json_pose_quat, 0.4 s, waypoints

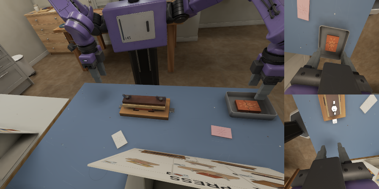R 451 -167 162, 0 0 -100, 98 -22 0, 40. L 571 434 106, 1 0 -100, -97 23 -1, 65. Base. Camera 953 61 508, -72 -9 -69, 1 99 -14
{"right": {"position": [0.451, -0.167, 0.162], "rotation": [0.001, 0.780, 0.626, 0.001], "gripper": 0.040}, "left": {"position": [0.571, 0.434, 0.106], "rotation": [0.003, -0.620, 0.785, -0.002], "gripper": 0.065}, "base": [0.000, 0.000, 0.000]}

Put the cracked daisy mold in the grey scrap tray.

{"right": {"rotation": [0.001, 0.783, 0.622, 0.001]}, "left": {"position": [0.571, 0.434, 0.132], "rotation": [0.001, -0.619, 0.785, 0.001]}}
